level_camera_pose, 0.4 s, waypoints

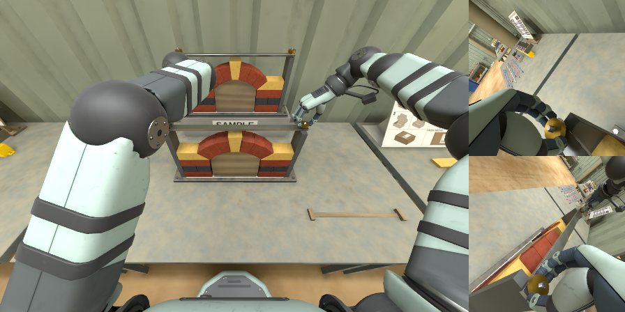R 234 315 427, 1 100 1, -100 1 -4, 23, tips 13 21 104, 20 56 105, 5 57 104, -9 34 53. L -229 316 429, 0 100 0, 99 0 -11, 22, tips 13 -22 104, 20 -57 105, 5 -57 105, -8 -34 52. Base. Head 0 48. Camera 602, 0 75 67, 100 0 0
R559579357501600501400501496023t500500500i500500500m500500500r500500500 L443579357500600500599500489022t500500500i500500500m500500500r500500500 B500500500 E500500

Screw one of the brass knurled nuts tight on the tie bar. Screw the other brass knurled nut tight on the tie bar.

R558579356500600500411500545006t502517496i499490498m499493498r500500497 L442579357500600499583500443006t501481494i499509497m500511496r500500497
